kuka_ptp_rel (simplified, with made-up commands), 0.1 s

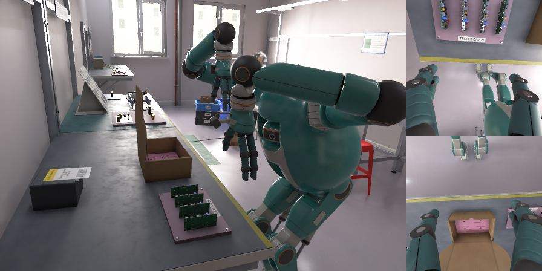R joints 129 36 -49 101 111 -115 12, 373 20 241, 1 0 -100, 0 100 0, 126, tips 0 -75 146, 12 74 147, -12 74 147. L joints 118 99 -73 110 -64 94 -48, 443 325 151, -4 -13 -99, 3 -99 13, 126, tips 0 75 145, 12 -74 147, -12 -74 147. Torso joints 364. Base. Camera 758 954 440, -31 -90 -31, -95 32 4

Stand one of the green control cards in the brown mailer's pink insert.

R: PTP_REL {A1 -0.03, A2 0.03, A3 0.01, A4 0.05, A5 0.00, A6 0.01, A7 0.01}
L: PTP_REL {A1 3.87, A2 -2.40, A3 -3.33, A4 0.03, A5 -0.66, A6 0.15, A7 1.92}
